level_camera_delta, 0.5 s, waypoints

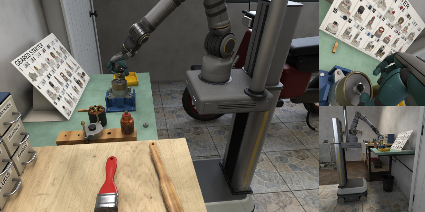R -178 407 903, 0 100 0, -91 0 41, 25, tips 13 13 92, 13 65 92, 5 37 62. Base. Camera 1379, 0 53 85, 100 0 0

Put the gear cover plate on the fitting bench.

R501538501500500500495t501503499i500496500m500500500 B500500500
